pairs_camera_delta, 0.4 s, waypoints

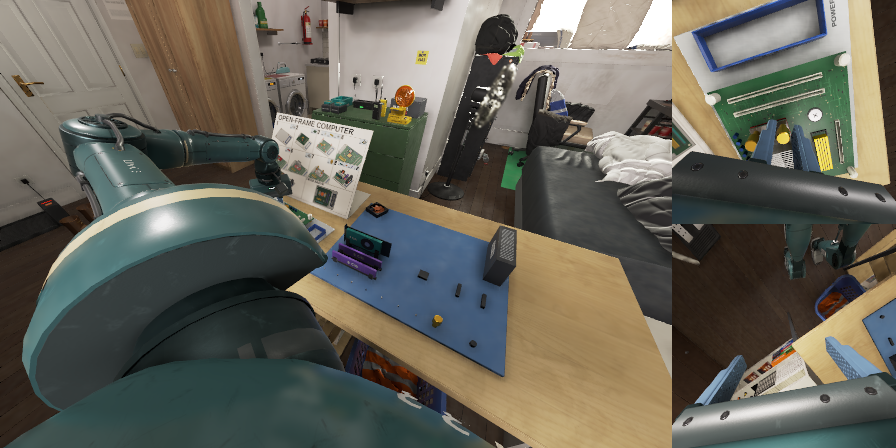R 397 250 17, 0 76 65, -54 -55 64, 110. L -190 -33 713, -1 77 64, -93 23 -29, 22. Base. Head 57 40. Camera 498, 0 -77 -64

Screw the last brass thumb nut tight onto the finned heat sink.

L: position x=+19 y=-15 z=-33 rotation rx=+0.0 ry=-0.4 rz=-0.3 grip=+5 | base forward=+0 left=+0 turn_left=+0.0
